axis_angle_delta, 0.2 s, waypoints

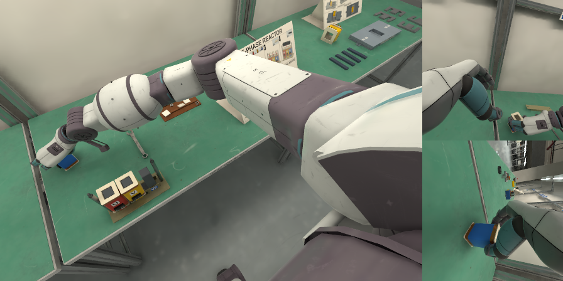R 768 203 836, 67 19 -71, -28 96 0, 51, tips 22 22 153, 30 93 154, 6 93 154. L 682 402 1102, 31 -64 -71, -95 -21 -24, 71, tips 22 -12 153, 30 -104 155, 6 -104 155. Base. Camera 127 -41 1501, 45 -32 -83, -58 -82 0

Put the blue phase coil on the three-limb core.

right position: 0.0 0.1 0.0; rotation: 0.49 -0.77 0.41 0.2; gripper: 3.6; thumb: 0.2 3.1 -0.7; index: 0.0 -2.1 -0.5; middle: 0.0 -1.1 -0.3
left position: 0.0 0.0 -0.1; gripper: 7.1; thumb: 0.0 0.0 0.0; middle: 0.0 0.0 0.0
base: 0.0 0.0 0.0
